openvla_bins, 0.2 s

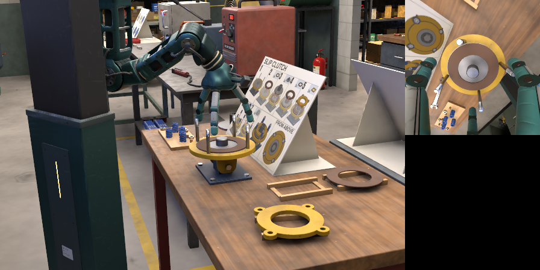R 51 -38 1407, 5 95 30, -96 13 -24, 148, tips 0 -84 153, 71 41 153, -72 41 153. Base. Camera 529, -4 -96 -29

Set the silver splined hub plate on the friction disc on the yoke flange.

128 120 125 128 128 128 255 128 128 128 128 128 128 127 128 128 128 128 128
